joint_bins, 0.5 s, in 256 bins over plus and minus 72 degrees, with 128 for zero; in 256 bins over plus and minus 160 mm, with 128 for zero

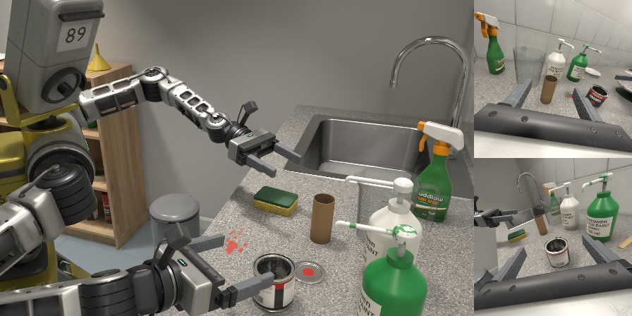R joints 99 147 -91 126 147 -38 118, 275 -477 122, 96 21 -19, 22 -98 0, 110. L joints 104 2 -105 83 -6 -8 -67, 493 -250 141, 34 -93 -15, -94 -34 0, 80. Torso joints 318. Camera 52 -932 531, 39 82 -42, 90 -43 0

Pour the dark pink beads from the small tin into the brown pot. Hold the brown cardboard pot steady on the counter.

done
